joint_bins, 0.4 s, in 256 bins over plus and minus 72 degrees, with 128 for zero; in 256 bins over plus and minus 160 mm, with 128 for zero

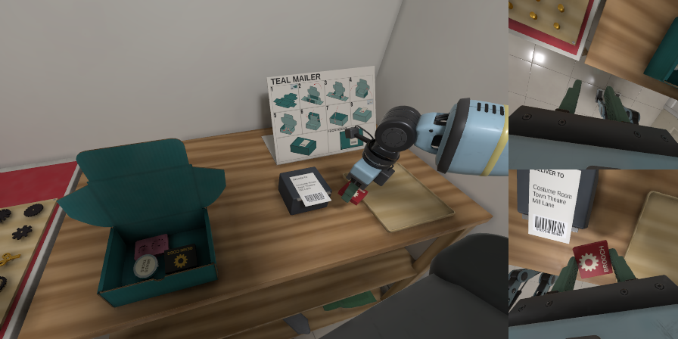R joints 115 80 -104 110 84 -70 12, 448 -443 909, 16 4 -99, 32 -95 1, 54. L joints 97 71 -80 126 76 -85 56, 419 321 934, 15 0 -99, 0 -100 0, 41. Torso joints 442. Base. Head -24 42. Camera 170 -34 1361, 68 -30 -67, -41 -91 0

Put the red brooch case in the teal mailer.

128 107 128 144 119 123 178 120 128 128 128 128 128 128 128 95 128 128 128 128 128 128
